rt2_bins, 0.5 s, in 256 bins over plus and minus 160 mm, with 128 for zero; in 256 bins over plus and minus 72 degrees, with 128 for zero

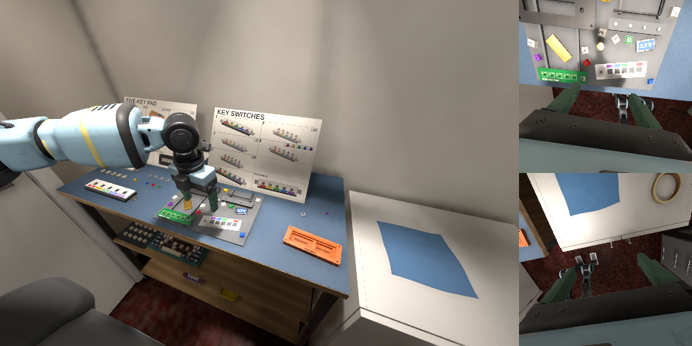R 415 -378 200, 0 0 -100, 0 -100 0, 110. L 471 297 111, -1 1 -100, -13 -99 -1, 87. Base. Camera 194 27 471, 76 25 -60, 32 -95 0

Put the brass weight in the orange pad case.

0 128 128 128 128 128 128 0 168 197 93 128 127 70 101 128 128 128
